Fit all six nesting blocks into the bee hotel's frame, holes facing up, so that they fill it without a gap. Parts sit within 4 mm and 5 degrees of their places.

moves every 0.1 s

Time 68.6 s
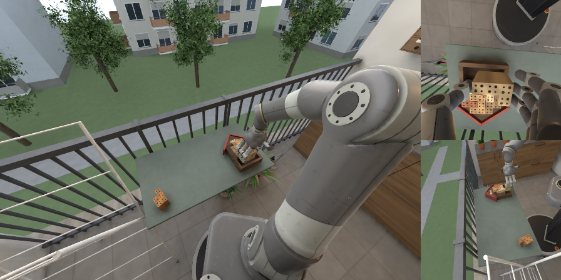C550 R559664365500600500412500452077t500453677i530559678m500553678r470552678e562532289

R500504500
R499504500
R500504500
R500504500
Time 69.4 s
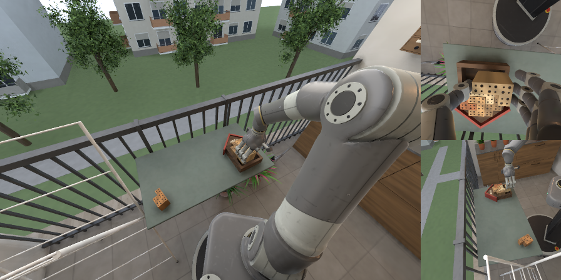C550 R559667366500600500412500452077t500453677i530559678m500553678r470552678e562533291

R500510501
R500511501
R500510500
R500510500
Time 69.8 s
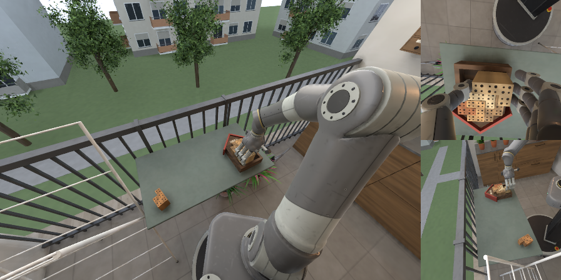C550 R559672366500600500412500452077t500453677i530559678m500553678r470552678e564535294

R500510500
R500513500
R500516500
R500517500
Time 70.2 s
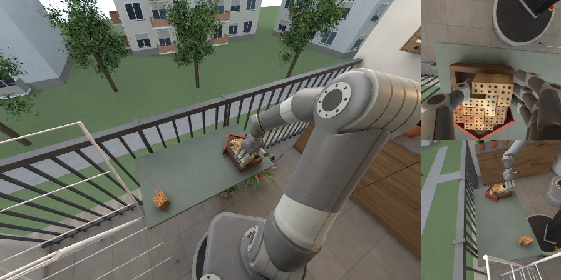C550 R559677366500600500412500452077t500453677i530559678m500553678r470552678e565537298

R500516500
R500511500
R500505499
hold
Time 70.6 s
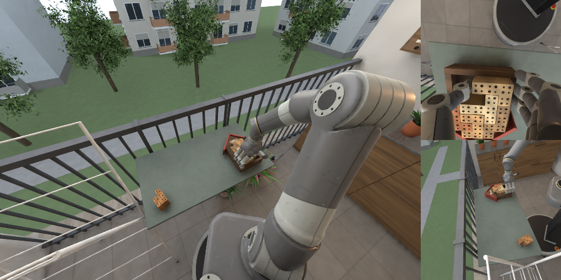C550 R559683366500600500412500452077t500453677i530559678m500553678r470553678e566539301

R500500500
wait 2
Rt500510499m500493500r500493500
Rt500501500m500499500r500499500
R500499500t500498500i500502500m500501500r500501500
Rt500497500i500503500m500502500r500503500
Rt500496500i500505500m500504500r500504500
R500499500t500490500i500505500m500506500r500506500
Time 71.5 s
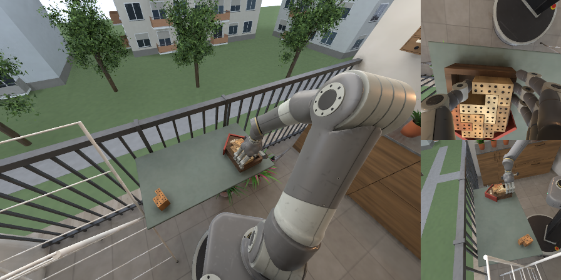C550 R559682366500600500412500452084t500449677i530562678m500557678r470556678e566539301

R500494500t500490499i500502500m500504500r500503500
R500488500t500493499i500498500m500500499r500499500
R500483499i500495500m500498500r500498500
R498479498500501500500i500494500
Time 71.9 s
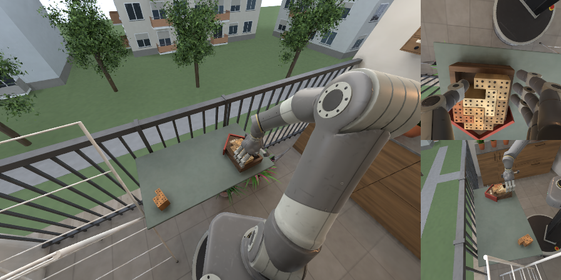C550 R559676366500600500412500452093t500441676i530561678m500558678r470557678e565537297

R486480494500505500500m500499500
R472483487500510500500
R459491481500519500500
R451497478499528500500
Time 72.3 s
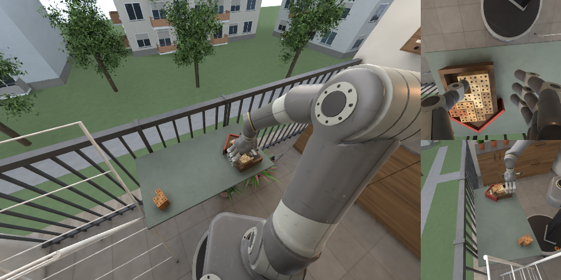C550 R547670361500600501405500468093t500441676i530558678m500557678r470557678e558532290

R451500478499533500500
R454500479500535500500
R456500479500534501500
R456500479500534501500
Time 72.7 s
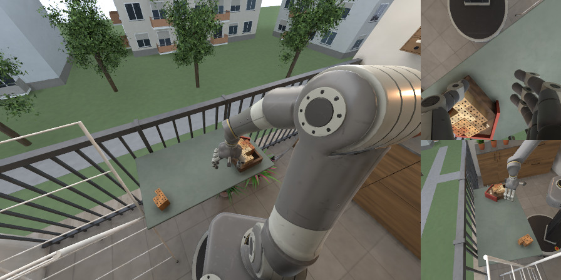C550 R524670350501600501404500526093t500441676i530558678m500557678r470557678e548530286

R456500481500534501500
R456501480500533501500
R456501480499533501500
R456500480499534501500
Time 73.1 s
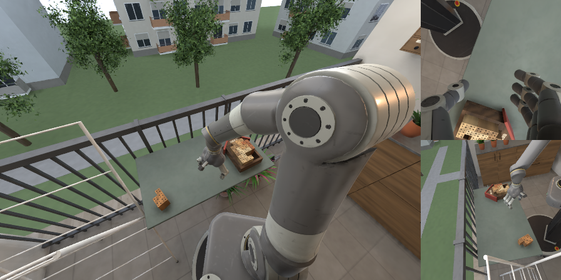C550 R504671341500600500430500571093t500441676i530558678m500557678r470557678e540529284

R456500480500534501500
R456500480500533501500
R457500480500533501500
R457500480500534500500
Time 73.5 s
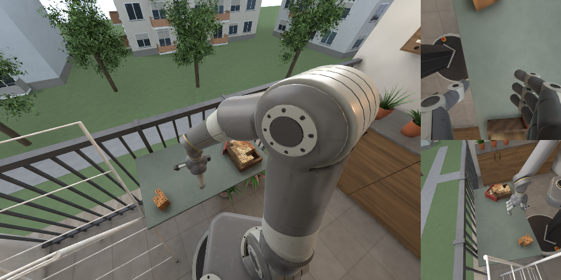C550 R484671332501600500475500597093t500441676i530558678m500557678r470557678e533530283

R456500480500534500500
R456500480500533501500
R456501480500534501500
R455500480500535501500
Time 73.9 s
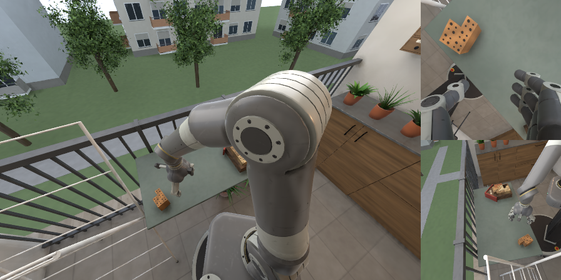C550 R464671323501600500528500596093t500441676i530558678m500557678r470557678e523532283

R454501479500534501500
R453502478500533501500
R454505479500528501500
R460509482500518501500
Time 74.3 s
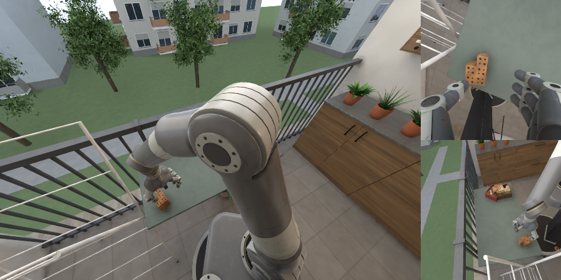C550 R444673313500600500567500574093t500441676i530558678m500557678r470557678e511536283

R470511486500510501500
R481510491
R490506495501501501500
R496503498
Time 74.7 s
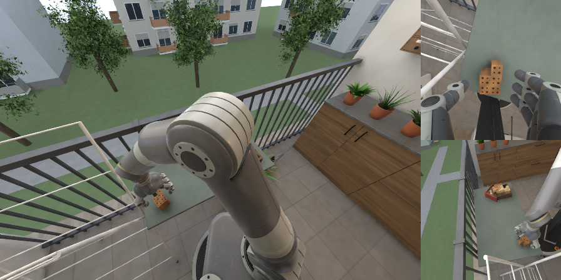C550 R436676309500600500572500569093t500441676i530558678m500557678r470557678e503539283

R499500500
hold
hold
R501504500t500503500i500495500m500495500r500495500
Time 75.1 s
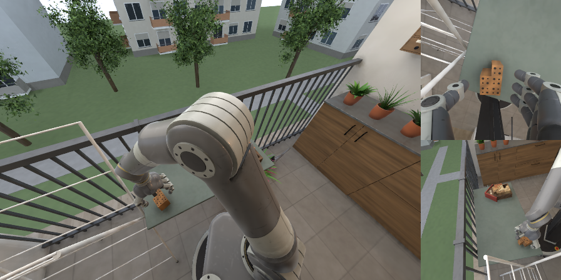C550 R436677310500600501572500569093t500441676i530557678m500557678r470557678e503539283

R501509500
R500514500t500504500i500495500m500495500r500495500
R500516500t500503500i500495500m500495500r500495500
R500514500t500503500i500495500m500495500r500495500
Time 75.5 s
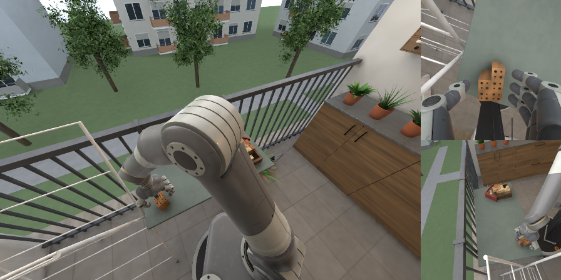C550 R436682310500600500572500569084t500444676i530552678m500552678r470552678e500542285

R500509500t500504500i500495500m500495500r500495500
R501504499500500500500t500505500i500495500m500495500r500495500
Rt500505500i500495500m500495500r500495500
Rt500505500i500495500m500495500r500495500
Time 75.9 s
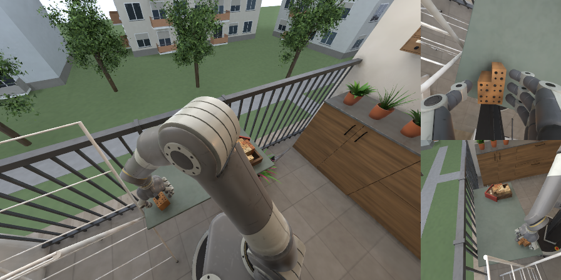C550 R436685309500600500572500569073t500449676i530546678m500545678r470545678e499543285

Rt500505500i500495500m500495500r500495500
Rt500505500i500495500m500495500r500495500
Rt500505500i500495500m500495500r500495500
Rt500505500i500495500m500495500r500495500
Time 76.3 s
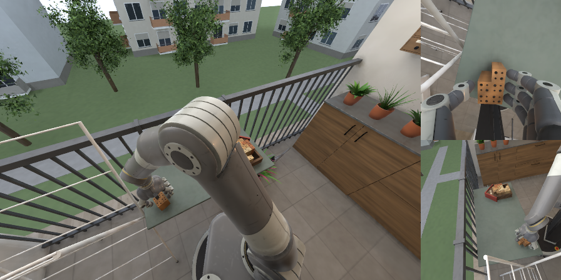C550 R436684309500600500572500569062t500454676i530540678m500540678r470540678e499543285

Rt500505500i500495500m500495500r500495500
Rt500505500i500495500m500495500r500495500
Rt500505500i500495500m500495500r500495500
Rt500505500i500495500m500495500r500494500
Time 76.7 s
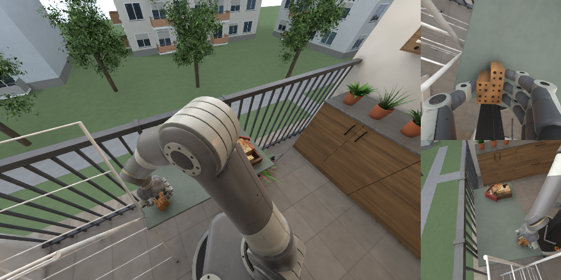C550 R436684309500600500572500569052t500459676i530535678m500534678r470534678e499543285

Rt500501500i500495500m500495500r500494500
Rt500504499i500498499m500498499r500498499
R500500500t500511498i500496499m500496499r500496499
Rt500518496i500493498m500494498r500493498
Rt500518496i500492498m500492498r500492498
Rt500518496i500491498m500491498r500491498
R500498500r500490498
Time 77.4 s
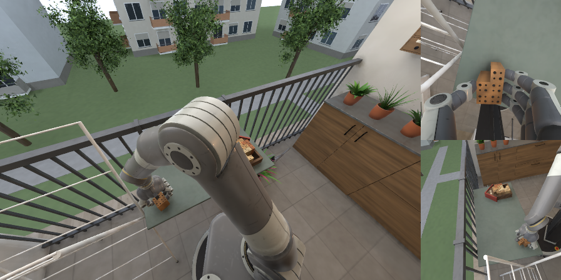C550 R436685309500600500572500569050t500460676i530533678m500533678r470533678e499543285

R500490500
R500480500
R502466501500499500500
R506454503500497500500
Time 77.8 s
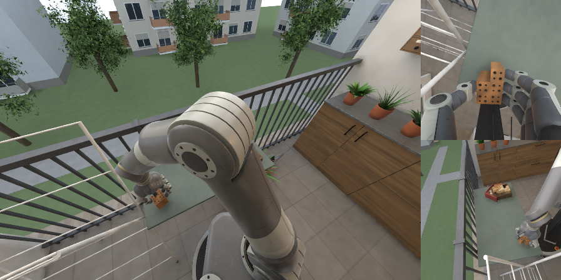C550 R437673310500600501571500570050t500460676i530533678m500533678r470533678e504539283

R517452508500493500500
R529458514499489499500
R541473521499487499500
R549488525500485500500
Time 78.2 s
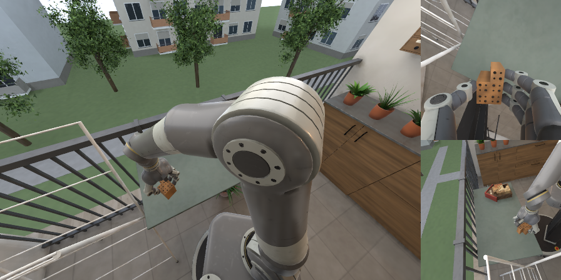C550 R451658317499600501558500582050t500460676i530533678m500533678r470533678e519531277

R553496526500484499500
R553498526499484499500
R552500526499485499500
R553500526500485499500
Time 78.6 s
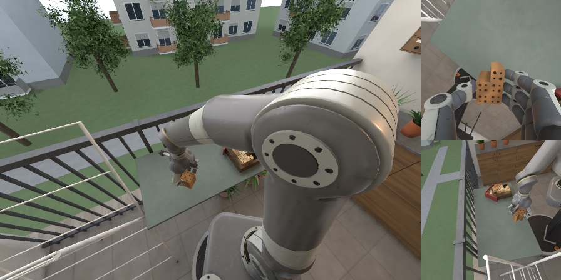C550 R475658329500600500536500593050t500460676i530533678m500533678r470533678e529528274

R553499526500484499500
R553499526500484500500
R553500527500485500500
R553500526500485499500
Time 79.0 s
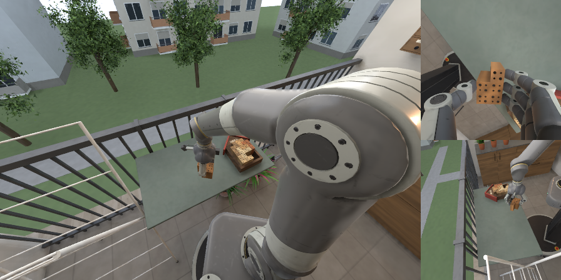C550 R496658339499600500516500599050t500460676i530533678m500533678r470533678e536527273

R552499526501484499500
R552499526501484499500
R552499526500485499500
R552500526500485499500
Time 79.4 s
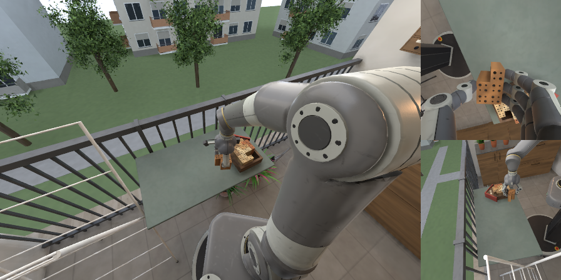C550 R522657352499600500488500599050t500460676i530533678m500533678r470533678e540527276

R552500525500484499500
R553499525500484499500
R553500526501485499500
R552500526501486500500
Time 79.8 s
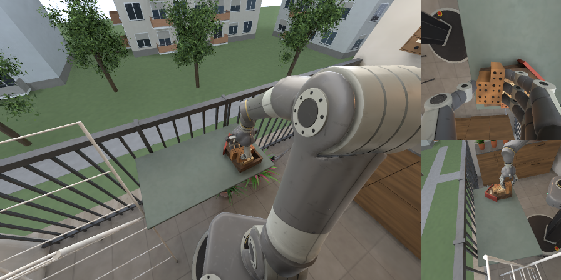C550 R546658364500600500465500594050t500460676i530533678m500533678r470533678e545529284

R550499525500488500500
R548500523500491499500
R540503520501495499500
R530505515501498499500
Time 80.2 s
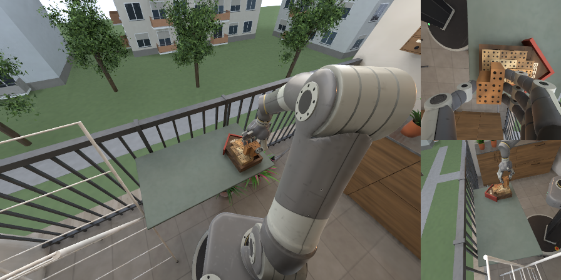C550 R565659374499600500454500589050t500460676i530533678m500533678r470533678e551533293

R518508509
R508509504
R502505501
hold
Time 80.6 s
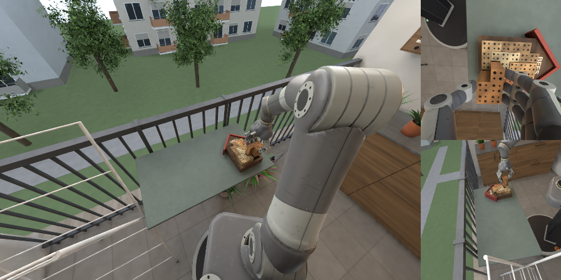C550 R569662375500600500454500589050t500460676i530533678m500533678r470533678e553535297

hold
hold
R500500500
R500501500
R501502500501500500500
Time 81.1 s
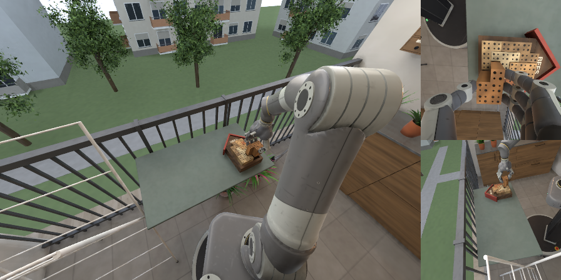C550 R569662376500600500454500589050t500460676i530533678m500533678r470533678e553535297

R501504500
R500505500
R500505500
R500504500
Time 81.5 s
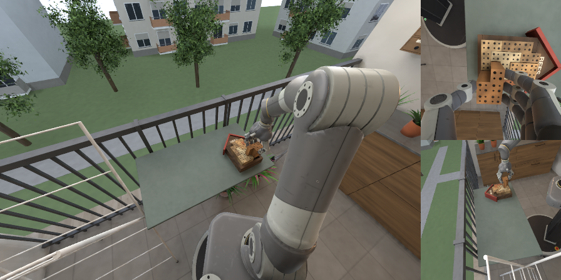C550 R569664376500600501454499589050t500460676i530533678m500533678r470533678e553535298

R500504500
R500503500
R500502500
hold
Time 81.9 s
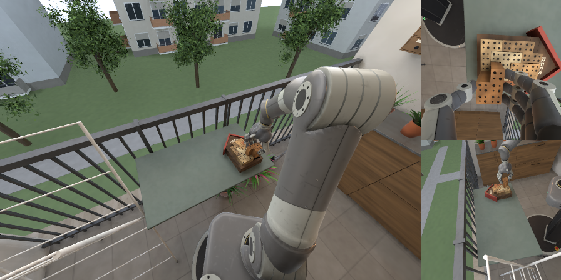C550 R569666376500600501454499589050t500460676i530533678m500533678r470533678e554536298

hold
hold
R500505500
R500510500
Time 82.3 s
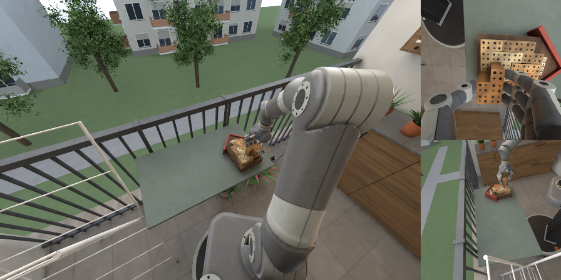C550 R569667376500600501454499589050t500460676i530533678m500533678r470533678e554536299

R500511500
R500510500
R500509500
R500510500
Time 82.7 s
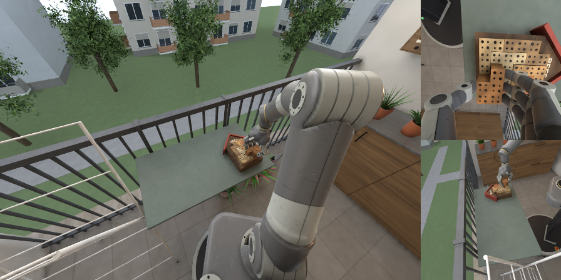C550 R569672376500600501454499589049t500460676i530533678m500533678r470533678e554538302

R500510500
R500510500
R500507500
R500504499
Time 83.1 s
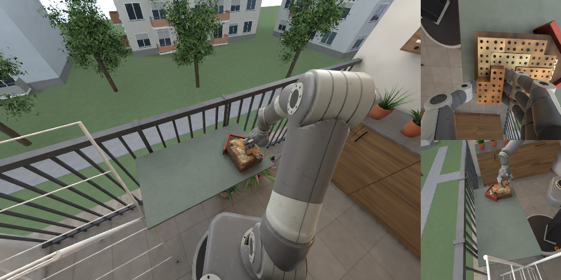C550 R569676376500600501454499589050t500460676i530533678m500533678r470533678e555539304

hold
R500500500
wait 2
Rt500513497i500493499m500493499r500493498
R500499500t500504500i500498500m500498500r500497500
Rt500499500i500501500m500501500r500501500
Rt500498500i500502500m500502500r500502500
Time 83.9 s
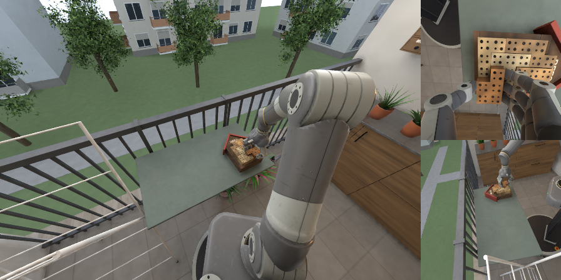C550 R569676376500600501454499589051t500459676i530534678m500534678r470534679e555539304

Rt500497500i500503500m500503500r500503500
R500498500t500496500i500504500m500504500r500504500
R500493500i500507500m500507500r500508500
R500487500
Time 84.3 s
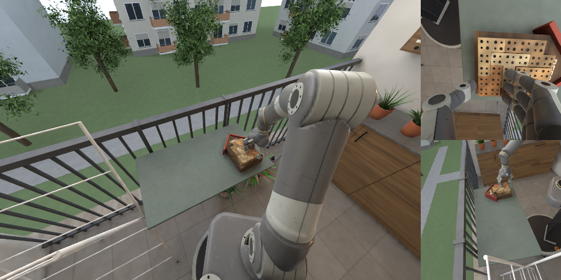C550 R569675376500600501454499589059t500456676i530538678m500538678r470538679e554539304

R500477500t500499500i500505500
R500469500
R500469499499500500500
R500474499m500501500
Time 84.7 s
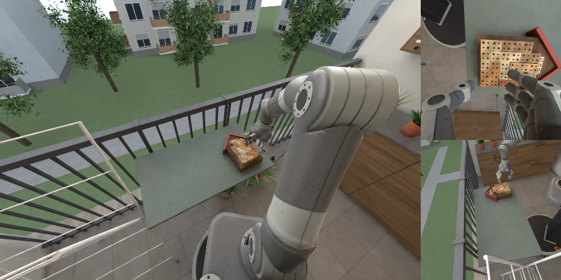C550 R569663376500600501454499589064t500455676i530543678m500542678r470543678e553535297

R500481501
R500488501
R500494500
hold
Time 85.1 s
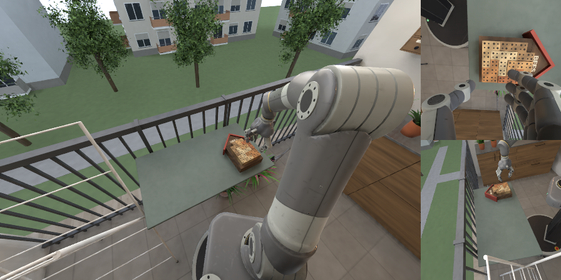C550 R569657376500600501454500589064t500455676i530543678m500543678r470543678e553534294

hold
hold
hold
hold
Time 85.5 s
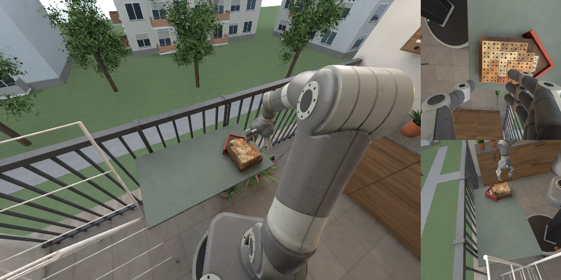C550 R569657376500600501454500589064t500455676i530543678m500543678r470543678e553534294

hold
hold
hold
